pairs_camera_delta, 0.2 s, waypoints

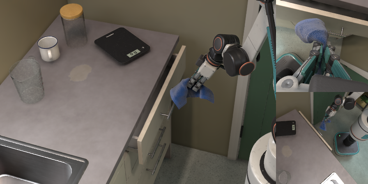R 222 -31 1819, -36 55 76, 38 -66 65, 5. Camera 2198, -5 -72 -69

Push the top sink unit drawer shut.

position x=+0 y=+0 z=+0 rotation rx=-0.1 ry=+0.1 rz=+0.2 grip=-5
